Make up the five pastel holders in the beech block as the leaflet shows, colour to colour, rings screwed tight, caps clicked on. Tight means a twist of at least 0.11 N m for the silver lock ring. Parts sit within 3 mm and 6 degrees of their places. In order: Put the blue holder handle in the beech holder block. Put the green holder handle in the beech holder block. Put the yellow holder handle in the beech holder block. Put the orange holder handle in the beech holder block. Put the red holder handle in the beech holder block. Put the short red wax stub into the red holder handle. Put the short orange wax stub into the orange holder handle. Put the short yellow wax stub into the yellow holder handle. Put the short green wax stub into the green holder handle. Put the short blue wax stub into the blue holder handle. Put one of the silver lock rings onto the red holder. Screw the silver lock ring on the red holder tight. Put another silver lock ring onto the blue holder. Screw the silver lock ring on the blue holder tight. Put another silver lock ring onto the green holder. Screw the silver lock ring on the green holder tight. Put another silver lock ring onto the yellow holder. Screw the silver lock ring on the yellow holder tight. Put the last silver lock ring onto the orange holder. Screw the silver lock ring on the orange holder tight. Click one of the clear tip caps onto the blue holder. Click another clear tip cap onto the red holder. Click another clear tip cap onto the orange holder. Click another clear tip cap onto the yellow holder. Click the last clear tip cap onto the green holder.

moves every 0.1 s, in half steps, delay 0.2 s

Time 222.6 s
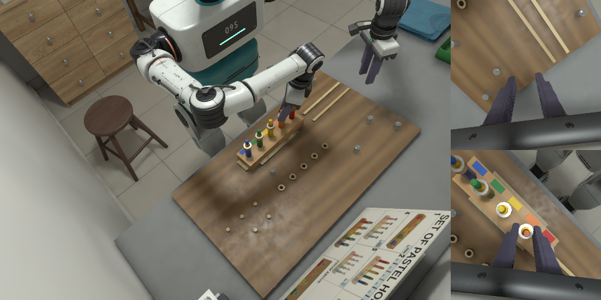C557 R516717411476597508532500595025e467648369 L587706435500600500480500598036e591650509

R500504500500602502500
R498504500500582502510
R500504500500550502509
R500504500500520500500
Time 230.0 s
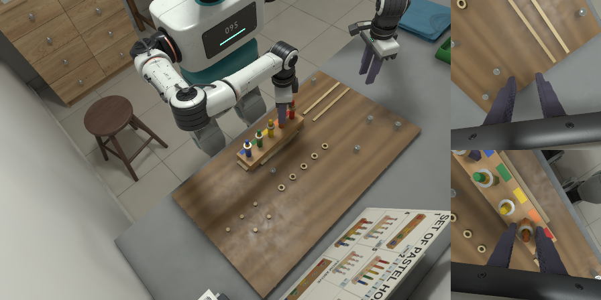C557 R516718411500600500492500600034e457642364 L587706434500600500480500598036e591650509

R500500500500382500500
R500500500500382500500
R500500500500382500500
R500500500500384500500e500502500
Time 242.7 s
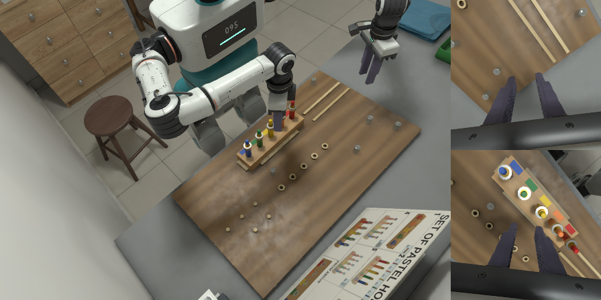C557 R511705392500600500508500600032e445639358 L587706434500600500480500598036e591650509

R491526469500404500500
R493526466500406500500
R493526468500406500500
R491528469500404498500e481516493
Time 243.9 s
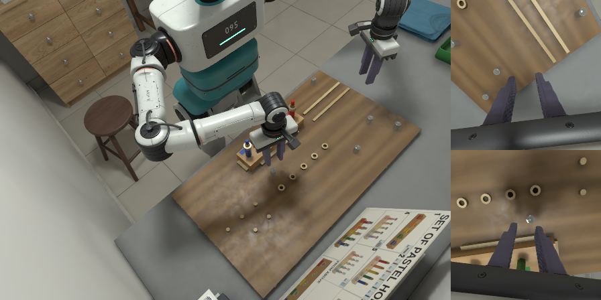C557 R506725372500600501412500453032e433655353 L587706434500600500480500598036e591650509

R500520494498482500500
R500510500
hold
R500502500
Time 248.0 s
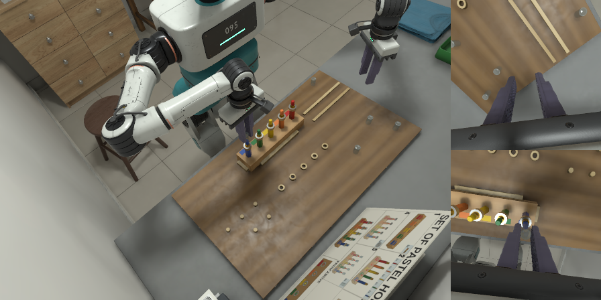C557 R486704384499600501425500433018e418645353 L587706434500600500480500598036e591650509

R502506498513500513500
R500506498513500513500
R502510500
R502512500
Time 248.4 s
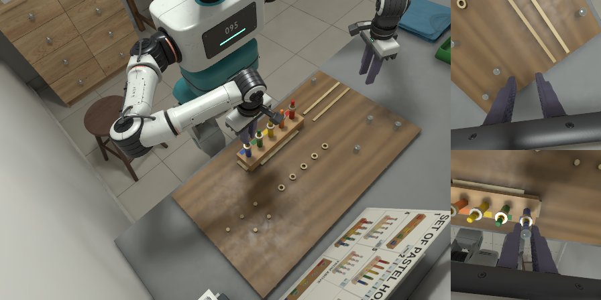C557 R486705383489599513425500433018e422647353 L587706434500600500480500598036e591650509

R500512498
R500510498
R502510500
R500512500
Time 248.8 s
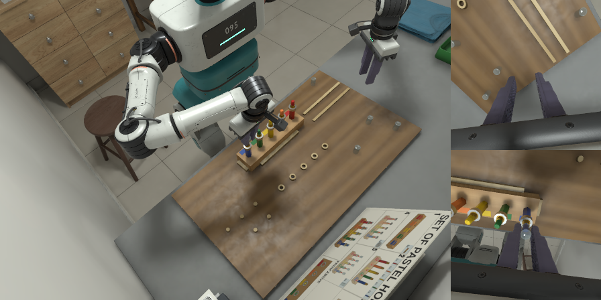C557 R486708383486598516425500433018e424649353 L587706434500600500480500598036e591650509

R500512500
R498508500493500493500
R498504502485500487500e478486500
R498500502483500485500
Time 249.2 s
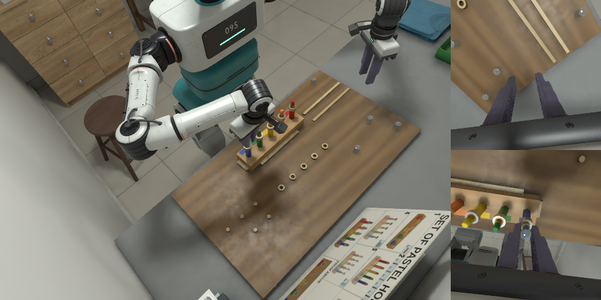C557 R487710383486598516425500433018e424650352 L587706434500600500480500598036e591650509

R498500504483500485500
R496502502485500485500
R498506502
R498508502
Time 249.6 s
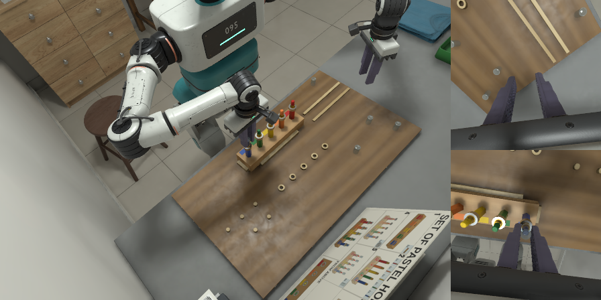C557 R486711383496600504425500433018e419648352 L587706435500600500480500598036e591650509

R500510500500500500500
R500512500
R498512500
R498514500
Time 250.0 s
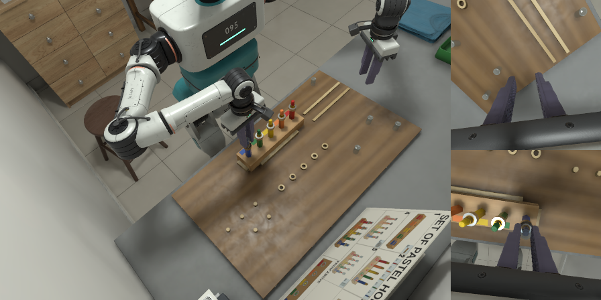C557 R486712383500600500426500433018e417648352 L587706434500600500480500598036e591650509

hold
hold
R498508500
R498502500500500500510 L502500498500498500496
R500502500 L507506491500484500500
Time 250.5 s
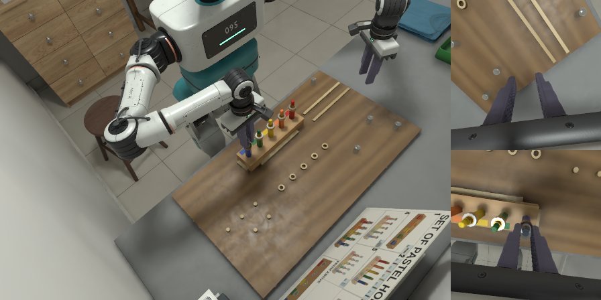C557 R486712384500600500426500433018e417649352 L587706435500600500480500598036e591650509

R500498500 L517512483500466500500
R500482500 L528520470500442500500
R500460496 L537526459500422500500
R494444480 L543532454500410500500e500506452
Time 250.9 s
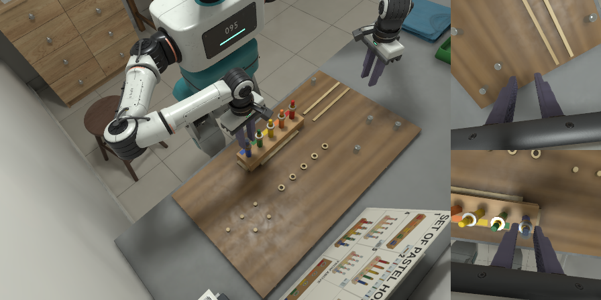C557 R486712384500600500425500433028e417649352 L590708432500600500462500592032e591650507

R485438457 L545534454500406498500e498502452
R472458426 L544532452500404498500
R464482401 L546532452500404498500
R461502389 L546534452500406498500
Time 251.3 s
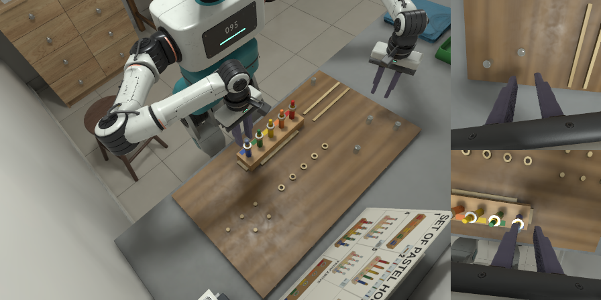C557 R483700377501600500426500433028e414644353 L599715422500600500412500547032e591652498

R461514389 L544536452500406498500
R461520387 L543538454498408498500e487514441
R461520387 L541538457498414498500e483512443
R461520393 L533534465500432498500e482510449
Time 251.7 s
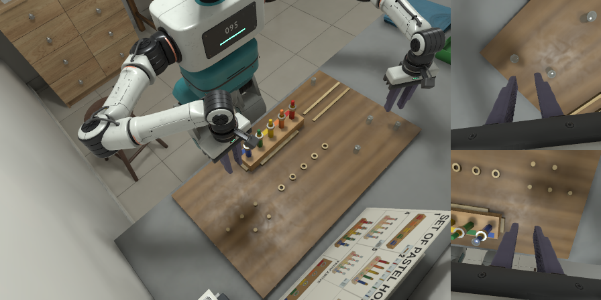C557 R474701350501600500426501433028e400648355 L610724410500600500405500469032e588656482

R464518401e488504503 L522526476500452498500
R472514422e498498500 L513518487498472498500
R482508445498500500500 L507514493498488498500
R489506469 L504508498
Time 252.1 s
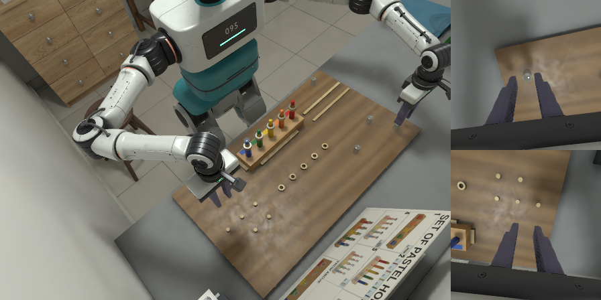C557 R466705329500600501426501433028e396650356 L615730405500600500424500435032e584658473

R497504482 L500502498500500500500
R499502492
R500500498
hold
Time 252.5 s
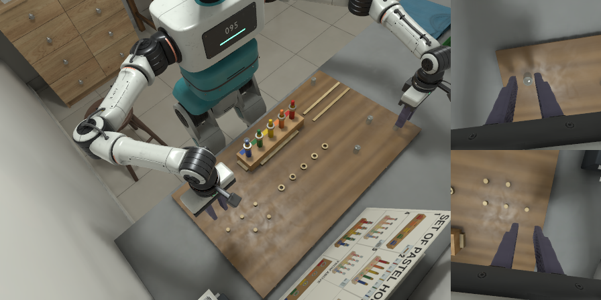C557 R464706324500600500425501433028e397650355 L616731404500600500425500433032e584658472

hold
L494508504
L489518509
L491528507
L496532502
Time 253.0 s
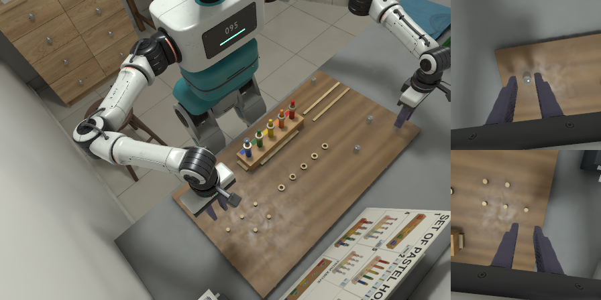C557 R464706324500600500426500433028e397650355 L615732405500600500425500434032e584658473

L498526500
L500516500500500500478
hold
hold
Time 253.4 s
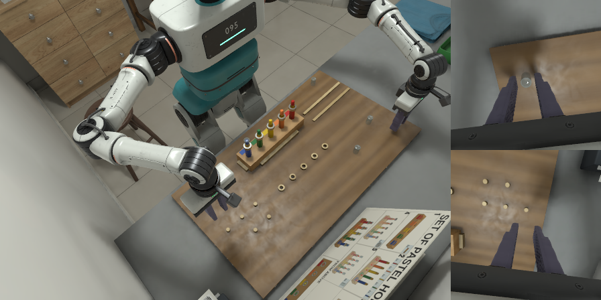C557 R464706324500600500426500433028e397650355 L614738406500600500425500434032e585661474

hold
hold
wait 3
L488484501
L470464504
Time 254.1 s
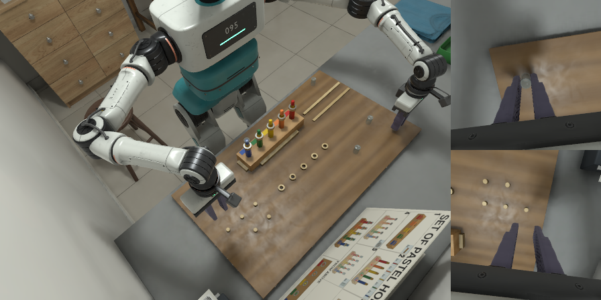C557 R464706324500600500426500433028e397650355 L614738406500600500425500434018e585662474

L439452509
L407448515
L389450519
L381452519
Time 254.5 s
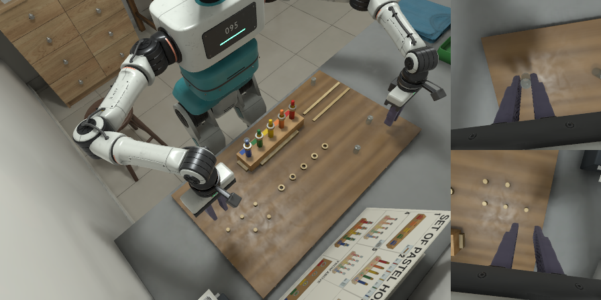C557 R464706324500600500426500433028e397650355 L604730407501600500425500434018e587659479

Re500500500 L379452518e503474514
L379452520
L377454520
L377454518
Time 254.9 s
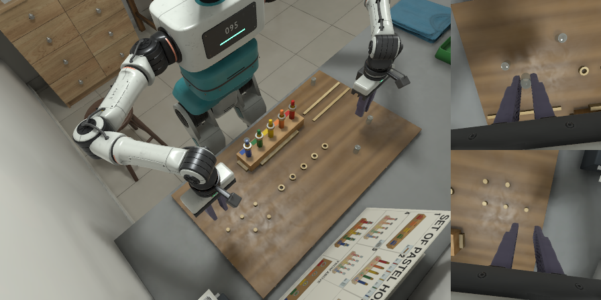C557 R464706324500600500426500433028e397650355 L575718412501600499425501434018e589652486

L377454518
L377454518e485468461
L379456518
L385460517
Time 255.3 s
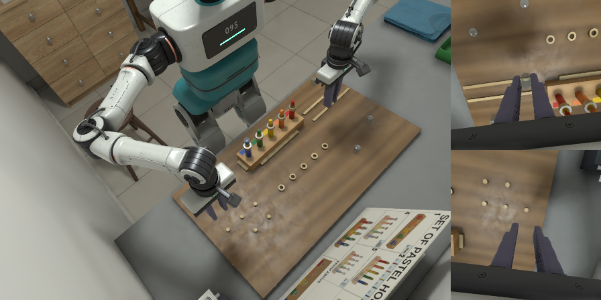C557 R464706324500600500426500433028e397650355 L552709415501600499425500434018e588649483

L407474513
L431488510
L458500505
L480508504
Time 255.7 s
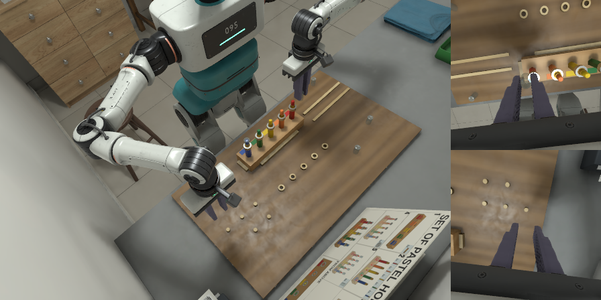C557 R464706324500600500426500433028e397650355 L530702419501600500425501434018e583643473

L494510500
L500506500
L500504500
L500504500
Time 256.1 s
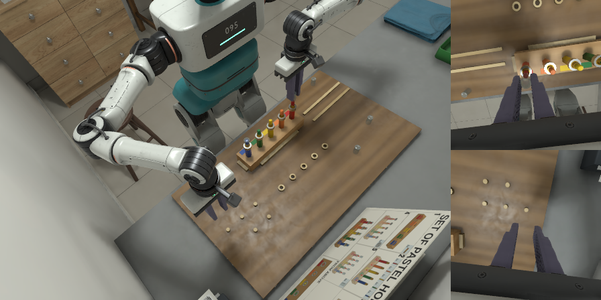C557 R464706324500600500426500433028e397650355 L526704420500600500425500434018e582643470

hold
hold
hold
L500500498504500504500
L502502498511500509500
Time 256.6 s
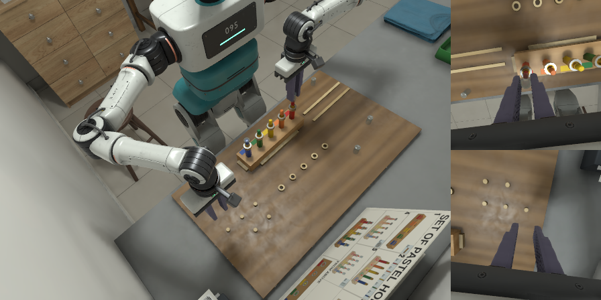C557 R464706324500600500426500433028e397650355 L526704420500600500425500434018e582643470

L502504498515500515500
L502506498515500515500
L502506496513500513500
L502508498513500511500
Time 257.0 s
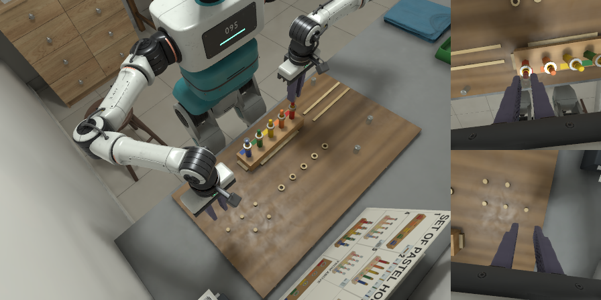C557 R464706324500600500426500433028e397650355 L526704419494600507425500434018e582645469

L502510500509500507500
L502510498
L502510498
L500512498
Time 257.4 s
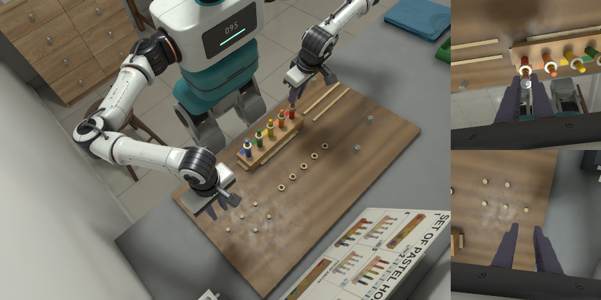C557 R464706324500600500426500433028e397650355 L527706419485598516425500434018e581649468

L500512500
L500510500
L500510500498500498500
L500508502493500493500
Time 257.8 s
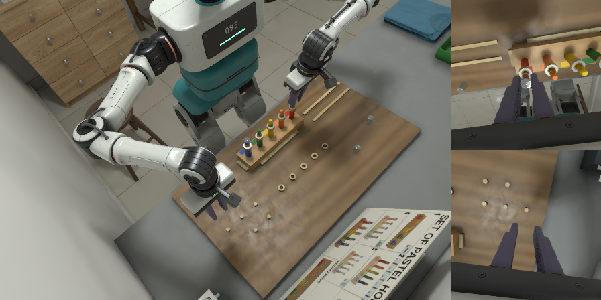C557 R464706324500600500426500433028e397650355 L527709419485598516425500434018e581650468

L498504502487500489500
L496502502483500485500e503478510
L496502504483500485500
L498502504485500487500
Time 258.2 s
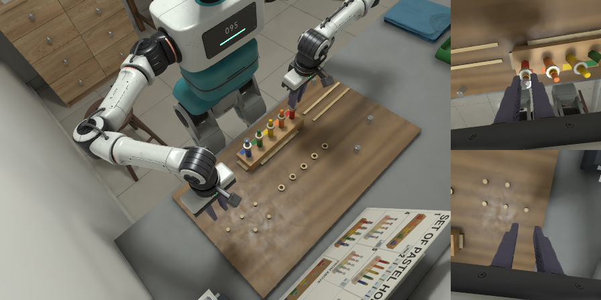C557 R464706324500600500426500433028e397650355 L527710419490599511425500434018e582649468

L500504502491498491500
L500508500
L498510500500500500500
L500512500
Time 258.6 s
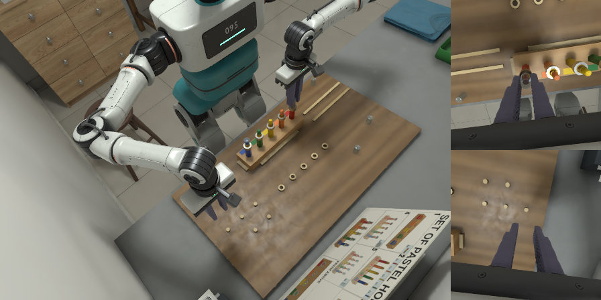C557 R464706324500600500426500433028e397650355 L526711420500600500425500433018e582646470

L500514500
L500516502
hold
hold
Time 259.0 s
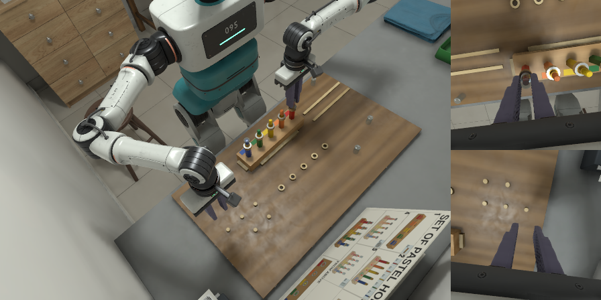C557 R464706325500600500426500433028e397650355 L526712420500600500425500433018e582647469

hold
L502508500
L502502500500500500510
L500500500
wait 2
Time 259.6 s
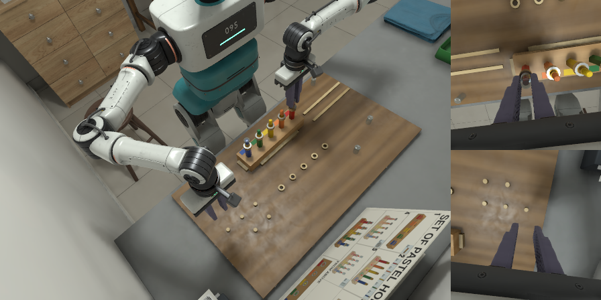C557 R464706324500600500426500433028e397650355 L526712420500600500425500433018e582647470

hold
hold
L500498500
L500480500
L502460504
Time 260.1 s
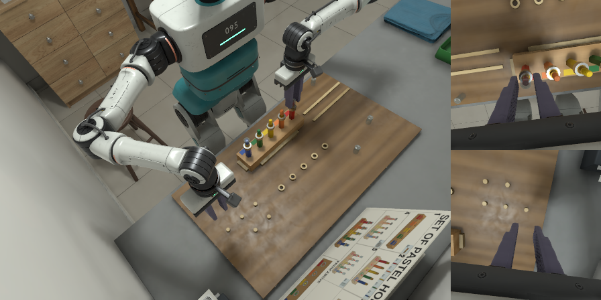C557 R464706324500600500425500433028e397650355 L526712420500600500425500433028e582647470

L509452517
L521458534502500502504
L537488559504500504500
L549520580504500504500
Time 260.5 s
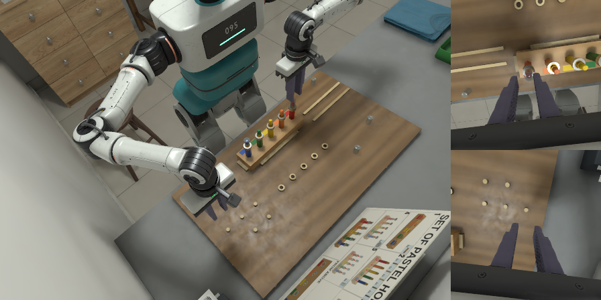C557 R464706324500600500426500433028e397650355 L527704422500600500425500433028e583643472

L551546590504500504500
L553558592506500504500
L553562592506500504500
L551562590506500504500e500526620
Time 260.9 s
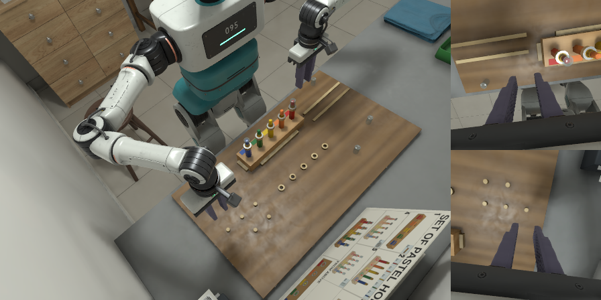C557 R464706324500600500426500433028e397650355 L538709439497600502426499433032e589647490

L549560584
L544558577504500502500
L533550560504500502500
L521538536
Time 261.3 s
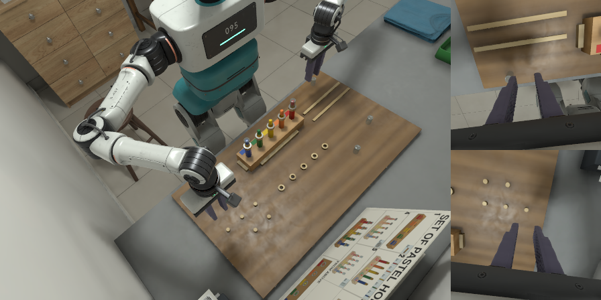C557 R464706324500600500426500433028e397650355 L549723459494600505426499433032e590654518

L509524517502500500500
L505514508
L502506502
hold
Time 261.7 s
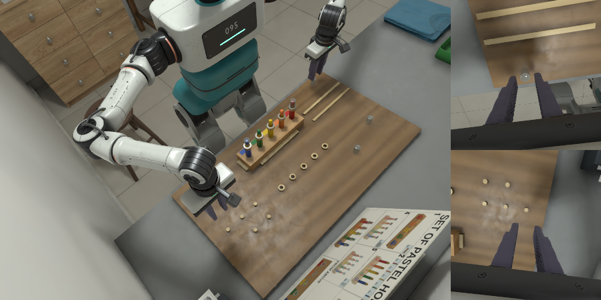C557 R464706324500600500425500433028e397650355 L553730466493599507425500433032e587658530

L500500500
hold
L500504500
L498520502
L496534502
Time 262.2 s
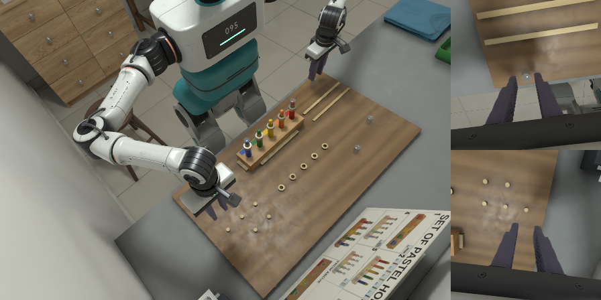C557 R464706324500600500426500433028e397650355 L553731466493600507426500433032e587658530

L496534502
L496526502500500500478
hold
L500504500
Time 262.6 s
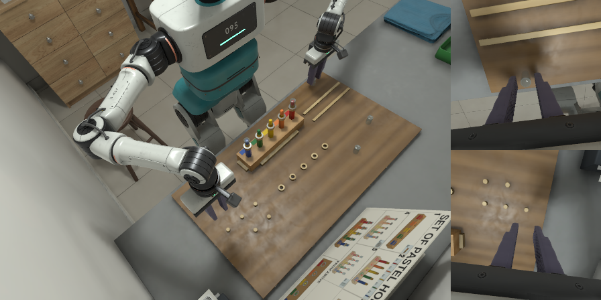C557 R464706324500600500426500433028e397650355 L552738467493599508426500433032e587660530

hold
hold
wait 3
L500480498
L497456492
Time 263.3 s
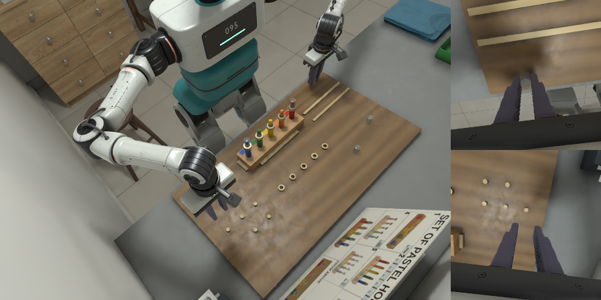C557 R464706324500600500426500433028e397650355 L552738467493599507426500433018e587660530

L486434475
L472420454498502498500
Re500502500 L459420435e522468404
L448428422498500498500e519464382
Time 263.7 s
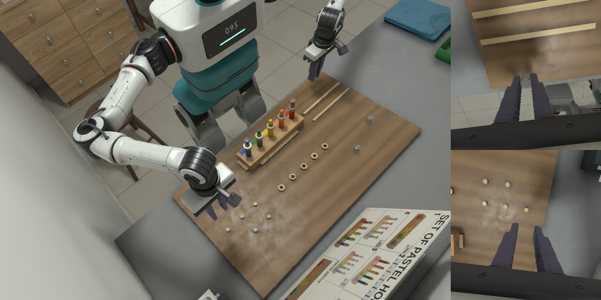C557 R464706325500600500426500433028e397650355 L551729464494600507426500433018e588658527

L441436414498500498500e508460371
L439444413496500498500
L439446411496500498500
L439446409496500498500
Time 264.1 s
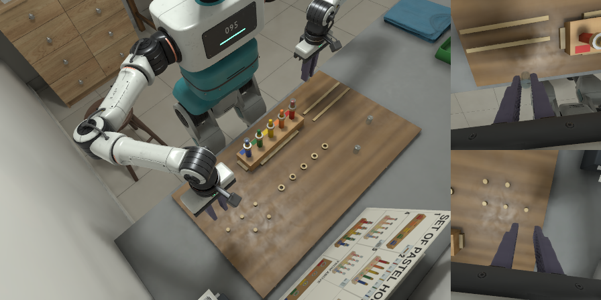C557 R464706324500600500426500433028e397650355 L541713448496600506425501434018e591650502

L441446408494500498500
L441452410494500496500
L443468414
L450490424496500498500
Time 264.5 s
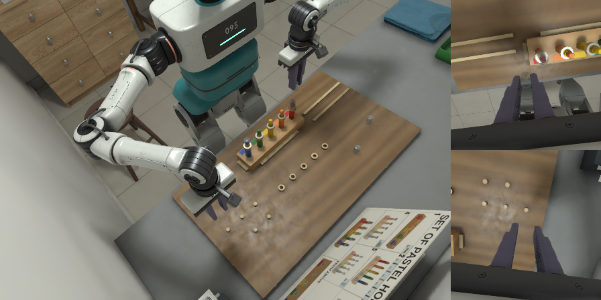C557 R464706324500600500426500433028e397650355 L525700426498600503425501434018e581640470

L468516446
L484532471496500500500
L495530488496500500500
L500520498
